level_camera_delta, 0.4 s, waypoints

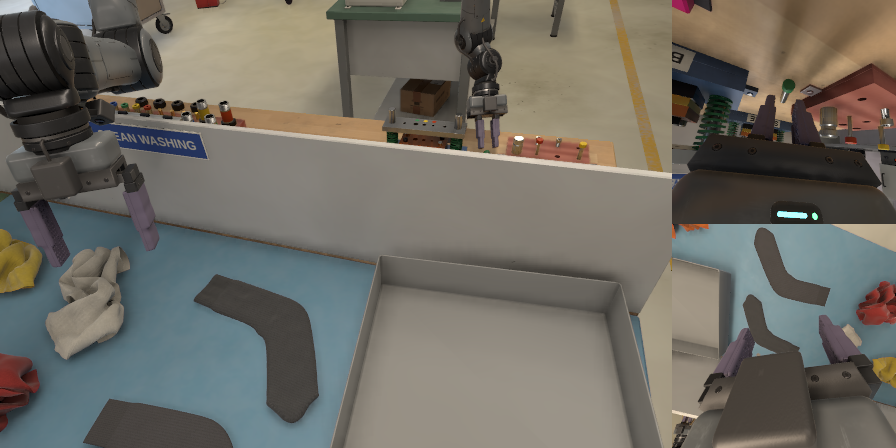R -300 342 376, 4 97 -24, -99 0 -16, 94. L 343 685 1048, -1 76 -64, 100 0 -2, 26. Base. Camera 727, -6 66 75, 100 9 0

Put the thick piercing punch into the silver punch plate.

L500524500 B500500500
